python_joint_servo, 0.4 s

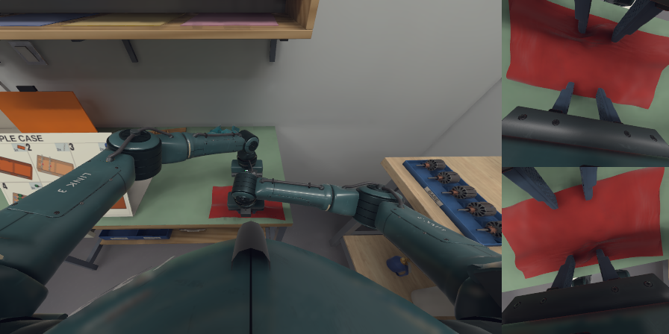R joints 52 13 -84 96 42 -88 82, 397 15 22, 20 0 -98, -1 -100 0, 41. L joints 76 3 -107 55 95 -73 -128, 499 15 26, -14 1 -99, 0 100 1, 42. Torso joints 470. Base. Head 0 48. Camera 108 0 576, 67 0 -74, 0 -100 0
right.servo_j([0.909, 0.226, -1.474, 1.671, 0.727, -1.539, 1.423])
right.gripper.move(0.041)
left.servo_j([1.329, 0.055, -1.861, 0.962, 1.652, -1.279, -2.228])
left.gripper.move(0.042)
torso.move(0.470)
base.move(0.000, 0.000, 0.000)
head.move(0.000, 0.837)

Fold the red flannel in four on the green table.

right.servo_j([0.893, 0.229, -1.475, 1.667, 0.701, -1.520, 1.444])
head.move(0.001, 0.837)
